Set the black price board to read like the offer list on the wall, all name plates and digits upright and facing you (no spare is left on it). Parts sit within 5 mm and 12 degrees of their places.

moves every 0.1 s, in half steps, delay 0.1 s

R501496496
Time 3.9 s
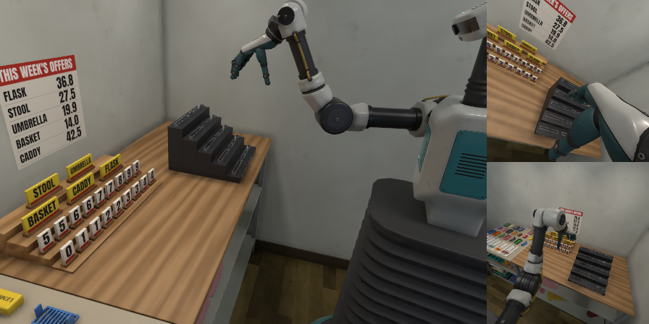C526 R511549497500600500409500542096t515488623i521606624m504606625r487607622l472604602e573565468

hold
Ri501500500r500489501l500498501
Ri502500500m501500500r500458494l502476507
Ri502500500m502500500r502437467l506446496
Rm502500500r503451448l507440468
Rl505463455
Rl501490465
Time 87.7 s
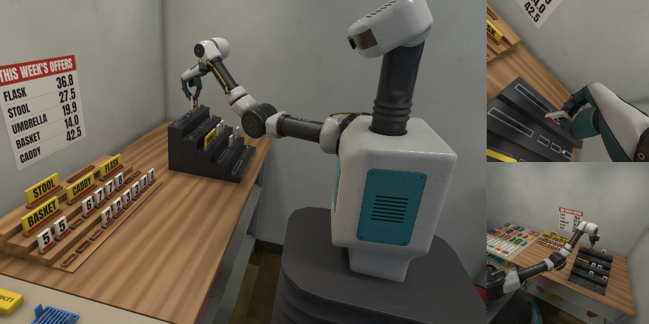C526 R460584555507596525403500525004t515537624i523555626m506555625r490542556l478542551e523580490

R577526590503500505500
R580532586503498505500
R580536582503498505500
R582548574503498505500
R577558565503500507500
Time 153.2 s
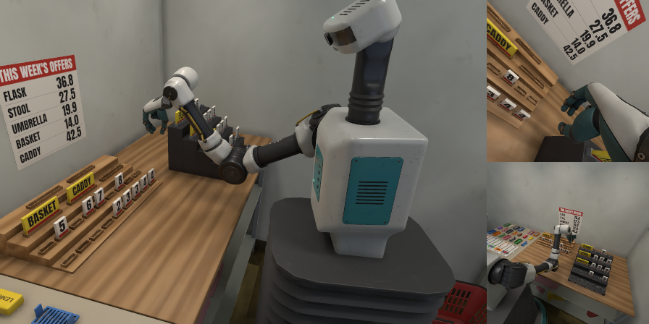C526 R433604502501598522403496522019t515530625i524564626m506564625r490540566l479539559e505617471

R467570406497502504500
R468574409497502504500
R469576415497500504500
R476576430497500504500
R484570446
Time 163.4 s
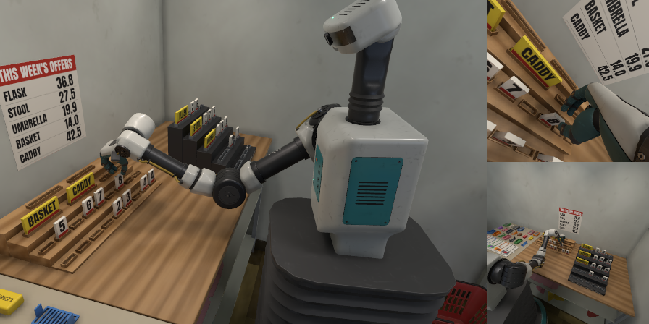C526 R408629476501595531403493524019t515530624i524564625m507564625r490540566l478539559e502617442

R502518498t500504501i500495500m500495500
R502526498
R502524498t500504500i500494500m500495500
R502514498t500506500i500494500m500495500
R502508498t500506500i500494500m500495500
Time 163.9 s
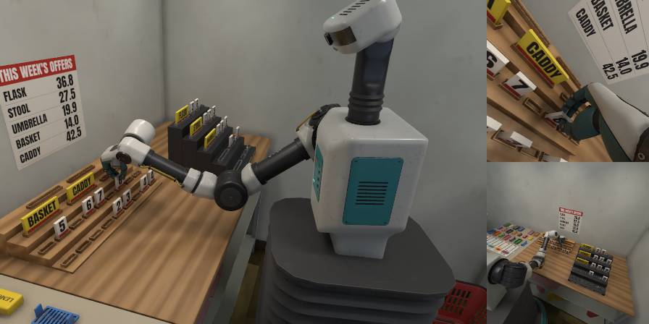C526 R408635476501595531403493524010t515534625i524558626m507558625r490540566l478539559e503619442

Rt500505500i500494500m500495500
Rt501503499i499498499m500499499
Rt501508497i499497498m499497498r500501499l501500499
R502498498t502513495i498495497m499496497r500500497l501500497
R502486498
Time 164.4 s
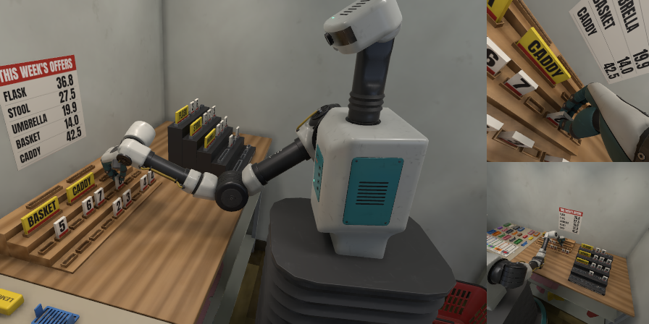C526 R408635476501595531403493524005t515536625i524555626m506556625r490540565l479540559e503620442

R502472500i499494498m500495498r500500497
R505452515r500500497l501500498
R509440538l501501498
R516436568502500498500r500500497l500501498
R521438593
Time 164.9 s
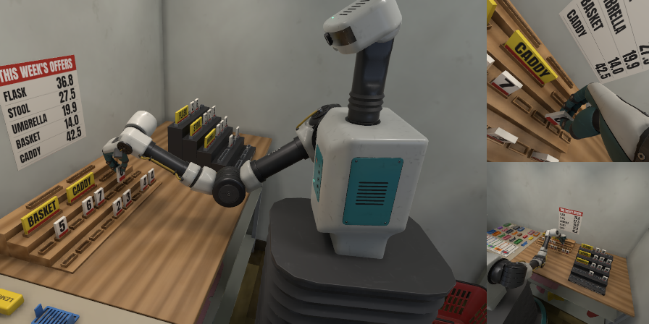C526 R409627481501595531403493524004t515537624i524556626m507556625r490540561l479540555e502618444

R525444606r500501497l500500498
R526448611
R529452607502500498500l500501498
R531450607502502498500
R531450606m499494497r500501499
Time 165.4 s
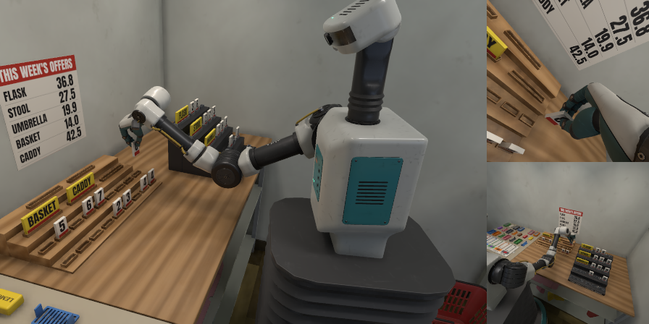C526 R415615507502594533403494524004t515537624i524555626m507556625r490541557l478541552e500613463

R533450608
R535450608502500500500
R539450609m500495498r499501499l500500499
R539452607
R539452605502502500500
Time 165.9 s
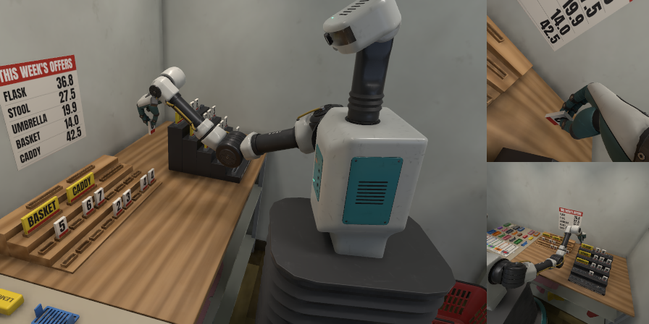C526 R423604534503594533403494525004t515537624i524555626m506556625r490542556l478542551e503605483

R539452605504502503500
R542452603
R544454604504500503500
R546452604504500503500
R550456603503500505500
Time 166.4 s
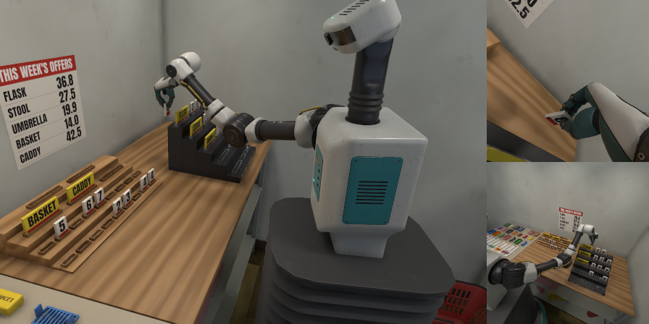C526 R431595558502594535404493526004t515537624i524555626m506556625r490542556l478542551e507593498

R554458602
R563460599
R572462595500498502500
R584472585498498502500
R590482574496496499500
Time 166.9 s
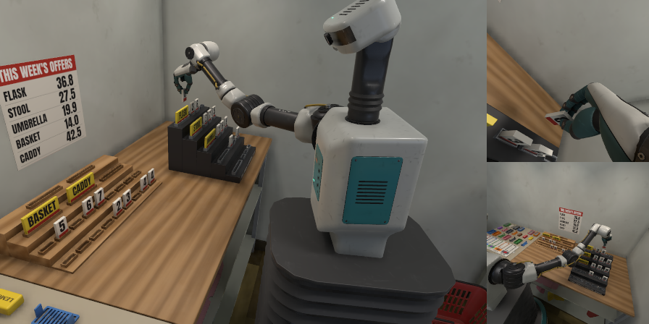C526 R446585585500594535404491525004t515537624i524555626m506556625r490542556l478542551e513579508

R583506556494498497500
R566524537494498497500
R540534516
R518528501
R505514495
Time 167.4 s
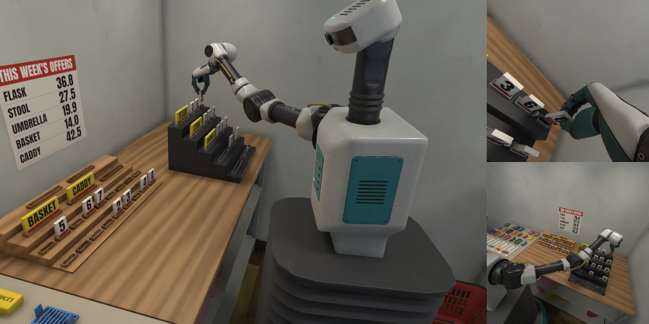C526 R461589597501595531403493524004t515537624i524555626m506556625r490542556l478542551e523576516

R503504494
hold
hold
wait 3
R505496495
hold
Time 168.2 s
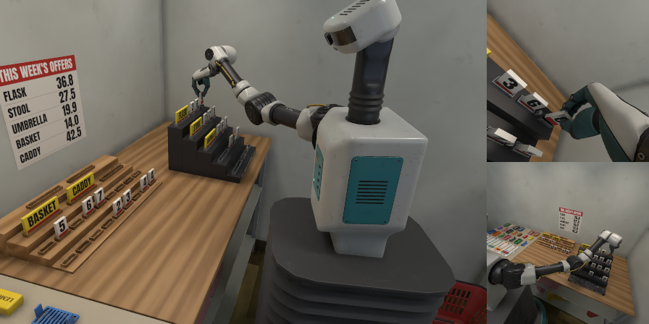C526 R461591596501595532403493524004t515537624i524555626m506556625r490542556l478541551e525578517

R505496495
hold
hold
R503502494502500500500
R503508494506500501500
R503512494
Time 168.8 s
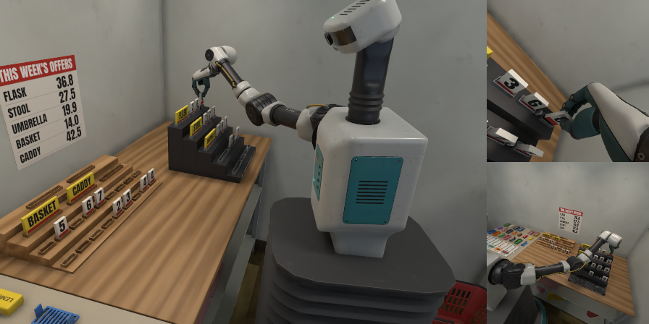C526 R462591596501595532403493523004t515537624i524555626m506556625r490542556l478542551e525579517

R503512494
R503512494t501510496i498493497r500501500
R503508494
R505504497
hold
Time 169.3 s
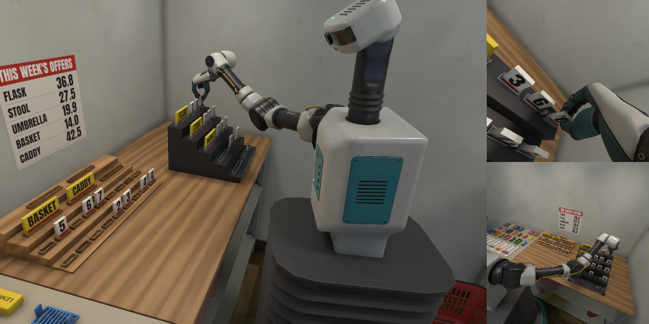C526 R461595596501594534403492523004t514536624i523555625m506555625r490543556l478541551e529584518

hold
hold
R503498494t501506499i500497499m500498499
R503500494t500500501i500499500m500499500
Rt500498500i500502500m500502500
R503496496t500496499i500504500m500505500
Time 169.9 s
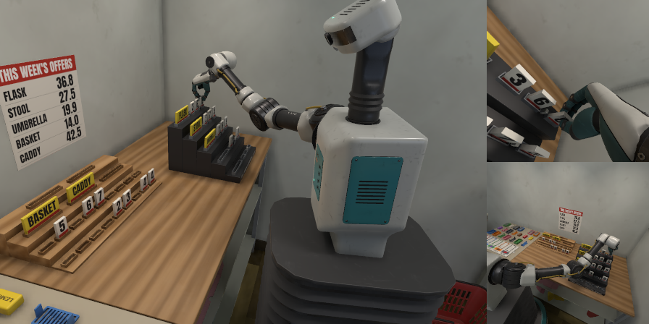C526 R462595596501594534403492523005t514535625i524555625m506555625r490543556l478541551e530584519

R503486496t501494499i500508500m500508500r500499502l500499501
R501472494t501495500i500507500r500497503l501497503
R498458489t501498500r500499505l501498505
R490450478r500499503
R474454454498500500500r500500502
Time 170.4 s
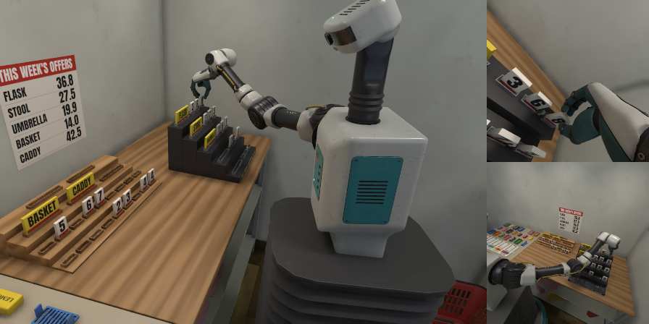C526 R461593596501594534403492523019t515529624i524563625m506563625r490541558l478539553e527582518

R456464429496500499500r500500502l500500502
R442478410494500499500r500500502
R433486400r500500502l501500502
R432494396494500499500r500500502l501500502
R434502396494500499500r500500502
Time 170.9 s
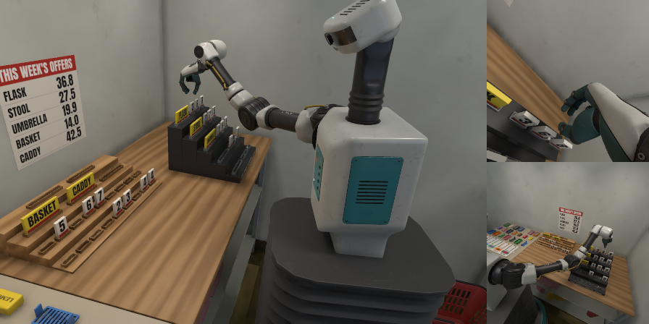C526 R450585579501595531403493524019t515530624i524564625m506564625r490541563l478539557e518583512

R436508395494500499500r500500502l500500502
R438514397494500499500l500500501
R440518397r500499501
R440524395496500501500
R442528396494500501500
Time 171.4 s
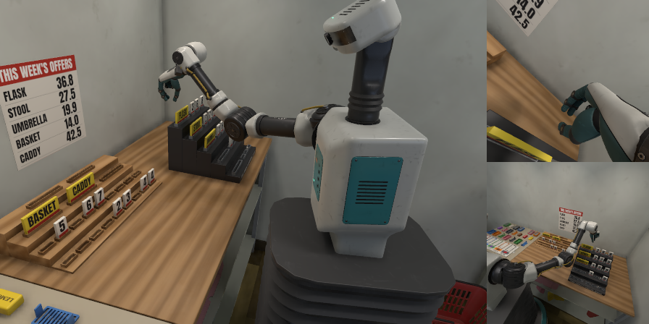C526 R435587557502596527403495524019t515530624i524564625m506564625r490541565l478539560e507589499

R443528394494500501500
R444530394494500501500
R444530394496500501500
R446530394496500501500
R449528393496500501500
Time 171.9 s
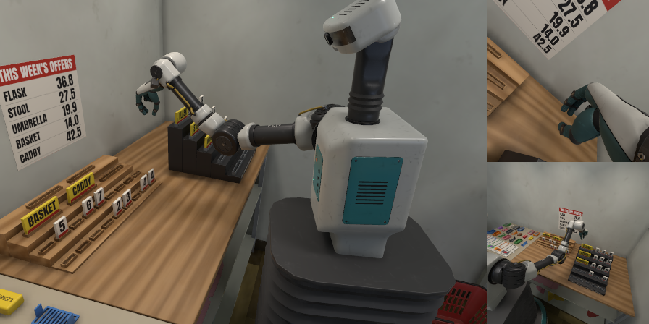C526 R419596529501597522403496524019t515530624i524564625m506564625r490540566l479539560e498596483

R451530391496500501500
R451530391496500501500
R451530389495498503500
R453528392495498503500
R455528390495500503500
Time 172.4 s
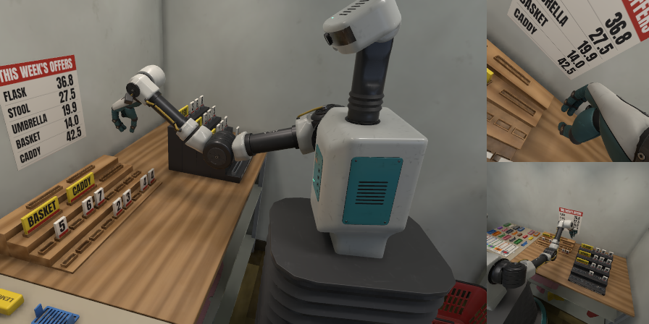C526 R407604503500598519403496524019t515530624i524564625m506564625r490540566l479539560e493599465

R457528390495500503500
R458528388495500503500
R458530388495498503500
R460532389495500503500
R461534391495500503500
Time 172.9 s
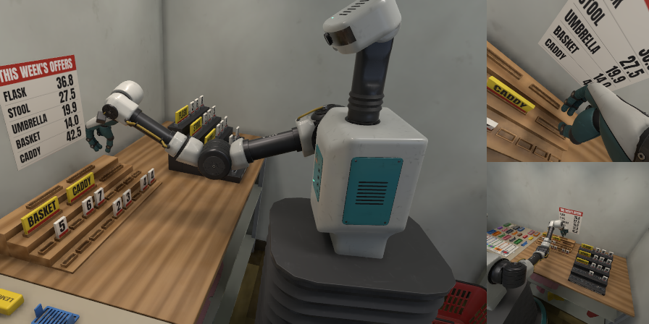C526 R395612476498599515403495524019t515530624i524564625m506564625r490540566l479539560e490598448

R467538402497500504500
R474540422497498504500
R485536450
R494528477
R501516494
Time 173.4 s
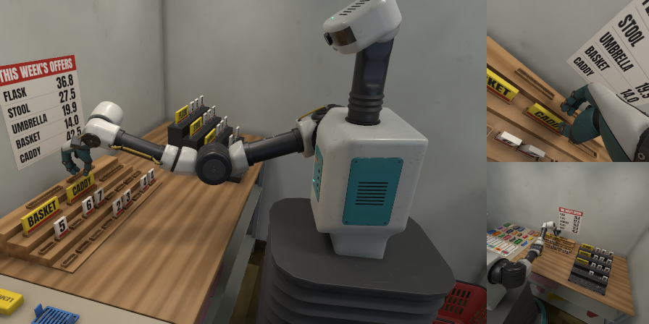C526 R387622455496599512403493524019t515530624i524564625m506564625r490540566l479539560e490596437

R502504498
hold
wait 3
R502496500
hold
hold
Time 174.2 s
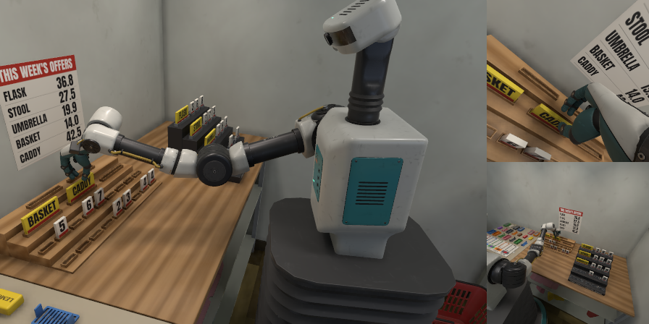C526 R387624454496599512403493524019t515530624i524564625m506564625r490540566l479539560e490597437

hold
R502506498
R502516498t500503500i500496500m500495500
R502524498
R502520498t500503500i500496500m500495500
R502514498t500503501i500496500m500495500
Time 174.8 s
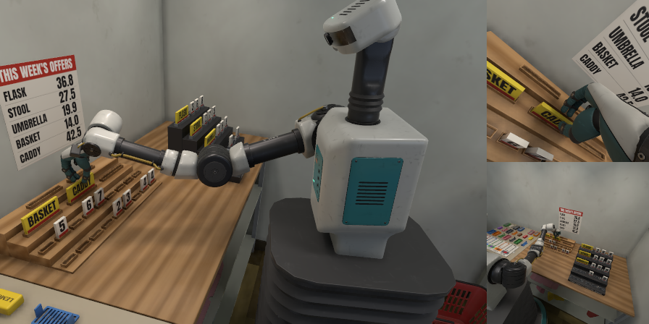C526 R387627454496599512403493524014t515532624i524561625m506560625r490540566l479539560e490597437

Ri500496500m500495500
R502498498t500504500i500495500m500495500
Rt500506500i500495500m500494500
Rt500501499i500495500m500500499
Rt500504498i500499499m500498498
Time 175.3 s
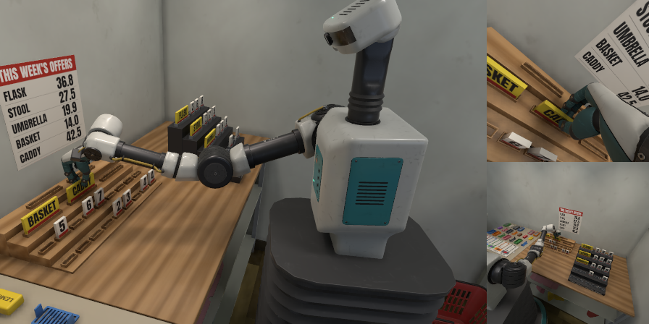C526 R387629455496599512403493524006t515534625i524555626m507554626r490540566l479539560e491598437

R502488498t500509497i499498499m499496498r500500499l500500499
R504474499t501514496i499497498m499494498r500500497l501500497
R507450505500500500500i499495498
R513436517m500493497r500500497l501501497
R524430543500498500500i498494498r500500497l501501497
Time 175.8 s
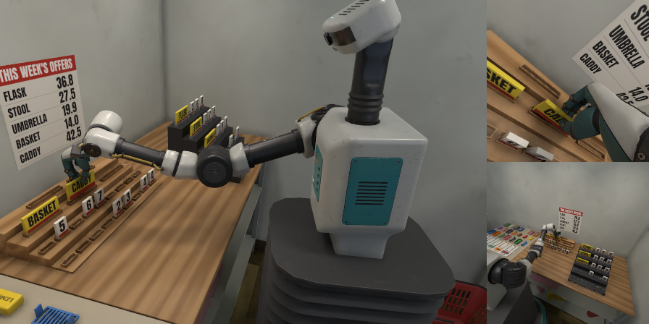C526 R387626455496599512403493524004t515536624i524555625m506554626r490540563l479539557e490597437

R540438569
R551450587500496500500r500500497l500500498
R554464593
R555478596500496498500r500501497l500500498
R556492594500496498500
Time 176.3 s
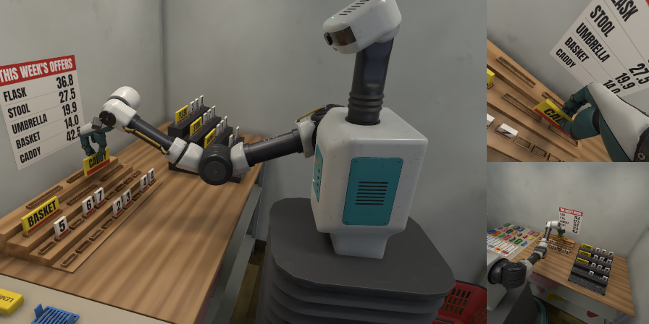C526 R396613472495599512403493522004t516536624i523555625m507554626r490540559l479540554e492601447

R550510583500496500500
R540522567r500501499l500501499
R528522544500498500500
R517514528
R508506510r499501499l500501499
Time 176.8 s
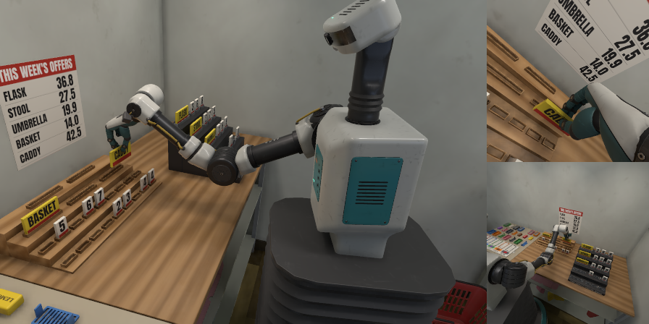C526 R407616491495599511402493519004t515536624i523555625m507554626r490541557l478541552e497610460

hold
R502496498
R502496498
hold
B499503497
B498511490
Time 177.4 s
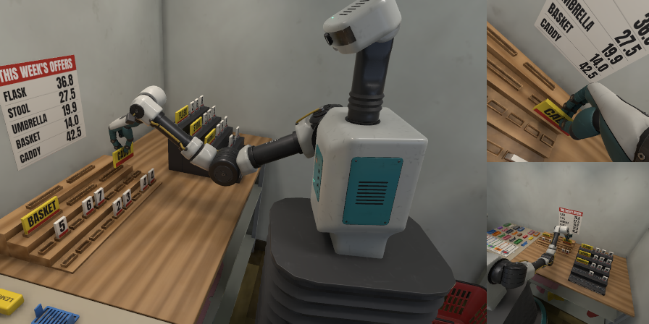C526 R407617492495599511402493519004t516536624i523555625m507554626r490542556l478542551e498611462

B496524479
B494537469
B492547460
B491554454
B491560449
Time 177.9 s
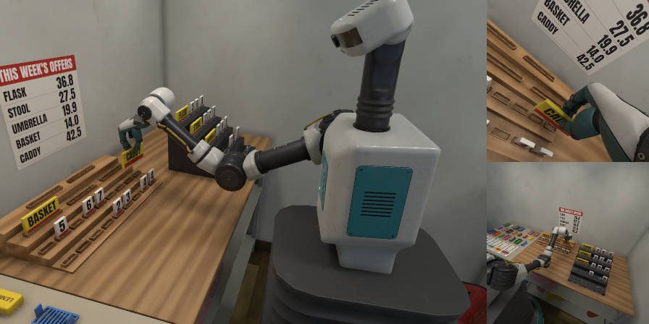C526 R417617492496599512404493527004t516536624i523555625m507554626r490542556l478542551e505611453

B491562447
B491559448
B492555451
B493549457
B494539466
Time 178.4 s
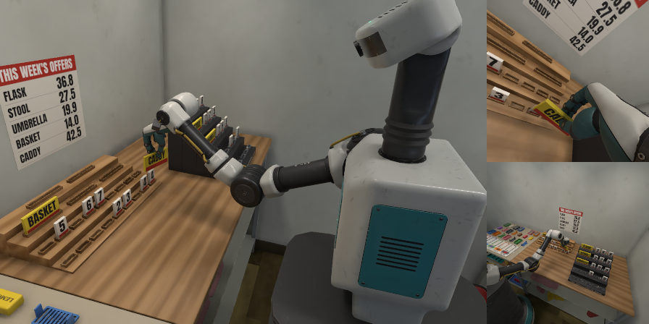C526 R436617488499599512410493543004t516536624i523555625m507554626r490542556l478542551e517610434

B495528476
B497515487
hold
hold
hold
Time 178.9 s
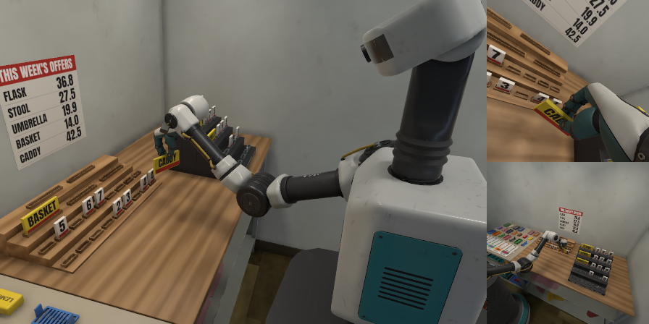C526 R446617484500599512414493551004t516536624i523555625m507554626r490542556l478542551e521610426

hold
hold
hold
hold
hold
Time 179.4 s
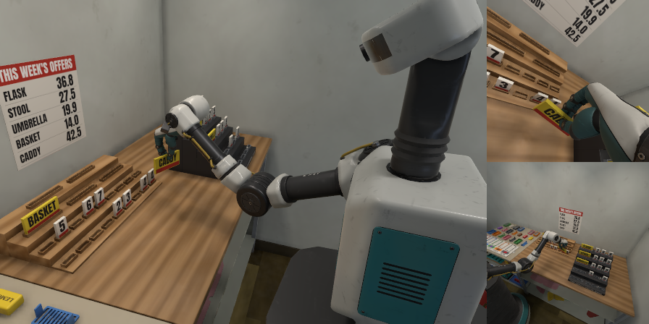C526 R446617485500599512414493551004t516536624i523555625m507554626r490542556l478542551e521611426

hold
hold
hold
R510492502500498500500
R522486512500496500500
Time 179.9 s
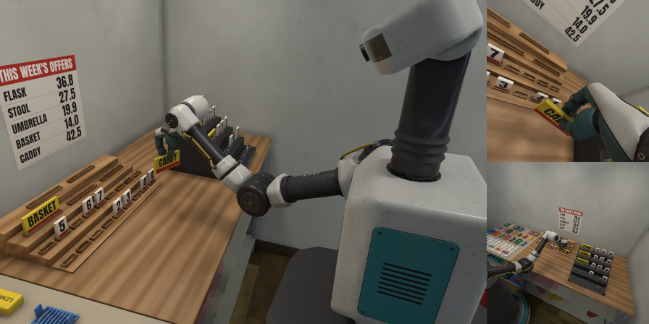C526 R446617485500599512414493551004t516536624i523555625m507554626r490542556l478542551e521611426

R544478528500494500500
R563472542500492500500
R583466556500488500500
R596464565500486500500
R602468566500484500500
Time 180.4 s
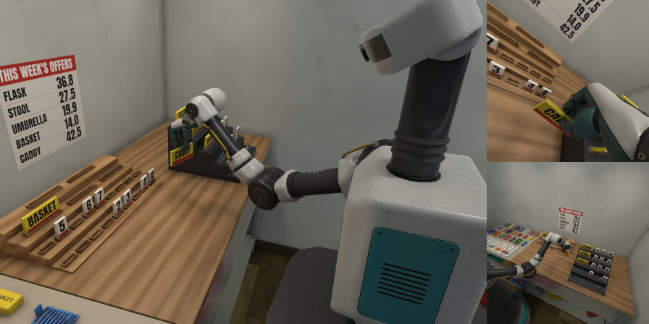C526 R460612495499599512411493545004t516536624i523555625m507554626r490542556l478542551e529611435

R602478566500484500500
R602492566500484500500
R601510568500484500500
R599528567498486500500
R593538566498488500500
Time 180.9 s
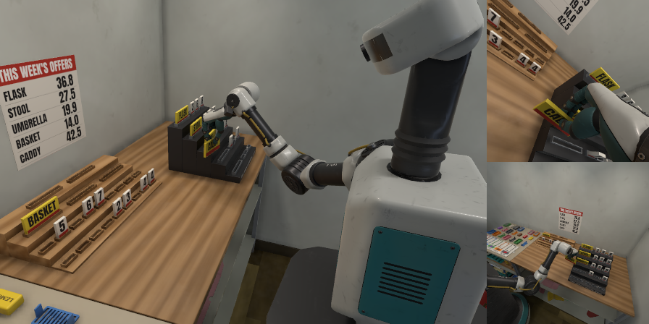C526 R484611512497599512406494533004t516536624i523555625m507554626r490542556l478542551e555609454

R591546568500488500500
R586550565500490502500
R573554554502492502500
R557556541502494502500
R534548523
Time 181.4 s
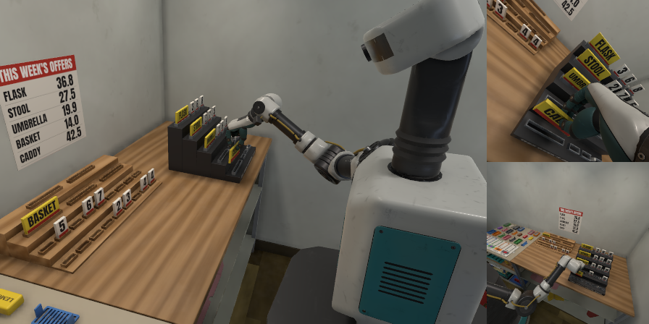C526 R504623528496599512403493525004t516536624i523555625m507554626r490542556l478542551e581602463

R515534509
R502516498t500511497i500495498r500501500
hold
hold
hold
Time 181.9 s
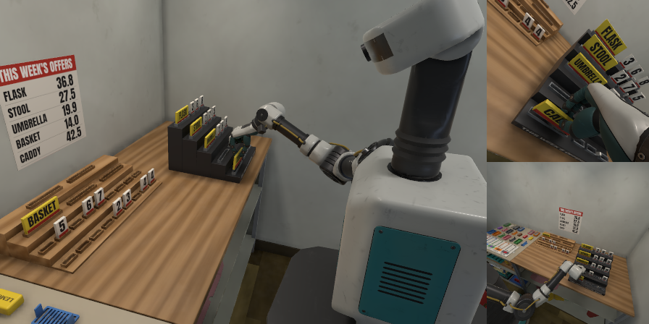C526 R507630530495599512403493524004t515535625i524554625m507554626r490543556l478542551e585602462

R499500492513496496500
R496504489522492492500
R496508489520494493500
R498508491511498496500
R501510494502500498500
